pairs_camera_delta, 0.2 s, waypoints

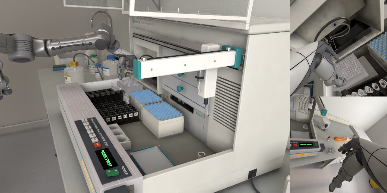R -291 -20 430, 1 93 36, 94 12 -33, 104, tips 9 -10 133, 25 112 135, 7 113 135, -11 113 131. L -78 -98 1212, 2 93 36, -89 18 -42, 42, tips 12 -10 134, 17 -91 135, 6 -47 80, -11 -43 72. Camera 453, -1 -93 -36

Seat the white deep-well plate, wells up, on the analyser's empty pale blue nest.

R: position x=+0 y=+0 z=+0 rotation rx=+0.0 ry=+0.0 rz=-0.1 | L: position x=+0 y=+0 z=+0 grip=+2 thumb thumb_x=-1 thumb_y=+2 thumb_z=+0 index index_x=+0 index_y=-3 index_z=+0 middle middle_x=+0 middle_y=+0 middle_z=+0 ring ring_x=+0 ring_y=+0 ring_z=+0
